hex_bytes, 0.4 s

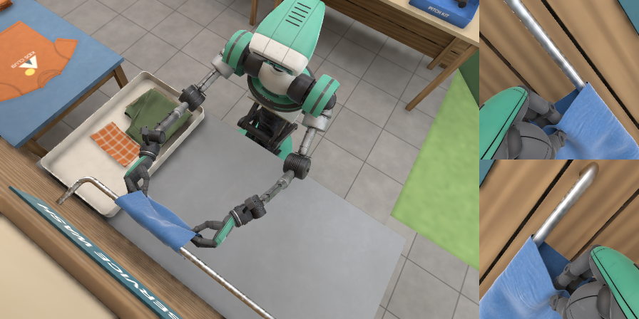R -261 874 255, 47 1 -89, -89 1 -47, 0, tips 15 45 122, 20 54 125, 5 52 124, -12 48 122, -28 50 109. L -100 870 140, -99 0 10, 10 0 99, 0, tips 16 -52 119, 22 -56 125, 4 -52 124, -13 -50 122, -28 -52 110. Base. Camera 1234, 5 91 41, 100 -6 0

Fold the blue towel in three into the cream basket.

8C86AC7377E57A27C5FFC8008008008008008008008008008008008008008008008D295A7487F679C83FFFF800800800800800800800800800800800800800800800800800800
